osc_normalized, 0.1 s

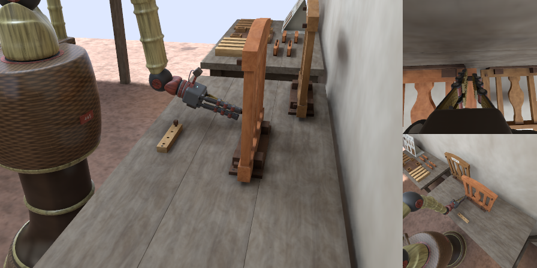R 608 268 45, 93 15 -34, -17 99 0, 12. Base. Camera 942 -796 553, -35 81 -47, 92 39 -2

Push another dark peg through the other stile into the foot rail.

[0.012, 0.001, 0.003, 0.001, 0.012, 0.000, 1.00, 0.000, 0.000, 0.000]
